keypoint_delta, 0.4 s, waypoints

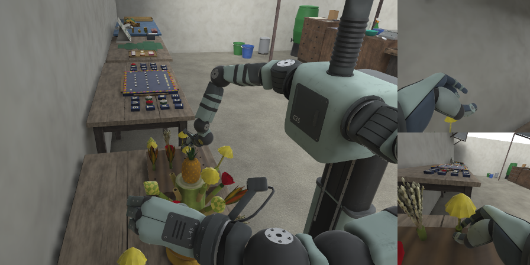R -58 741 1226, -67 73 14, 20 0 98, 2, tips 13 28 104, 13 49 105, 5 37 60, -9 34 53. L -71 300 318, -48 50 72, 84 50 21, 16, tips 13 -19 104, 13 -59 105, 6 -36 62, -9 -33 55. Base. Camera 1513, 1 47 88, 100 -3 0

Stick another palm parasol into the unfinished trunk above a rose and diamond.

R493431495509508493505508484t501510497i501492497m500500497r500500498 L501500500503502501495497499t500500500i500499500m500500500r500500499 B500500500
